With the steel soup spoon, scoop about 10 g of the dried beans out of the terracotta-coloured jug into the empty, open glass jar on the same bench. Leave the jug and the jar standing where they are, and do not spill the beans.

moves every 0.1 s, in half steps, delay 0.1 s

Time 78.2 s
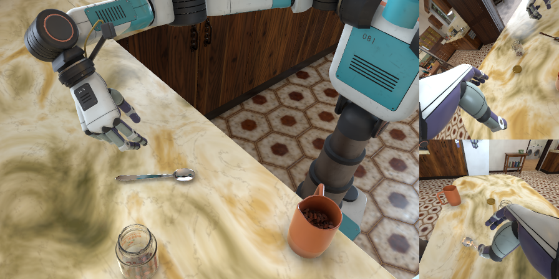C547 R468623370553582521522511403045t514517622i523578623m506578623r491532579l482532570e487591443 L561592281500600500598500519093t515510622i521397619m504395623r487394619l472398598e655583299

R502498502
L500500500
L498500500
done
